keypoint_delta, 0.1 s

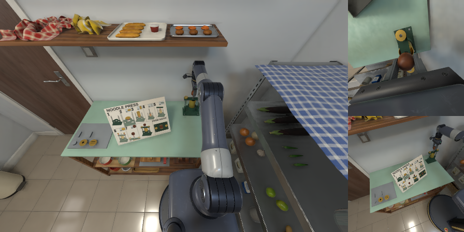R 160 616 719, 0 100 1, -3 -1 100, 41. Base. Head 0 52. Camera 849, 0 79 62, 100 0 0

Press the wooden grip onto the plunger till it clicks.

R501505500499499510500499490 B500500500
